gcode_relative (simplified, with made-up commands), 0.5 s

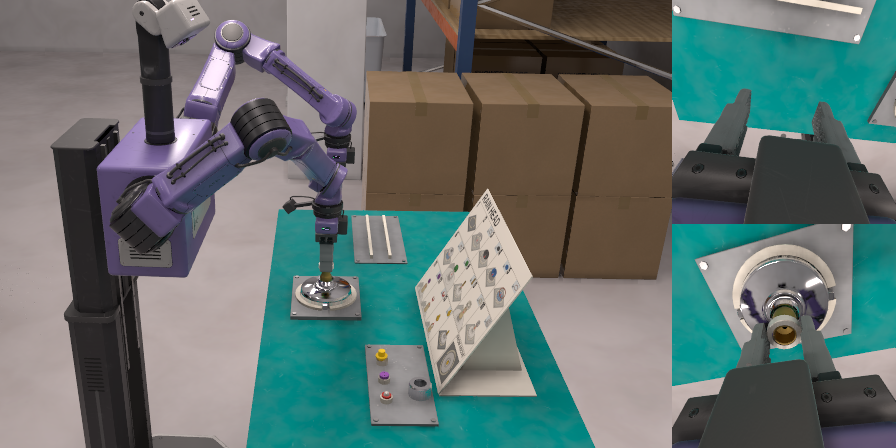R 408 26 97, 0 0 -100, 0 -100 0, 35. L 418 327 157, 0 0 -100, 0 -100 0, 66. Base. Camera 473 -1591 937, -3 91 -42, 100 4 2

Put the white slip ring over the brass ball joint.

T1 G91 G1 X-0.9 Y-0.5 Z-8.0 A0.0 B0.0 C0.0 S26.9
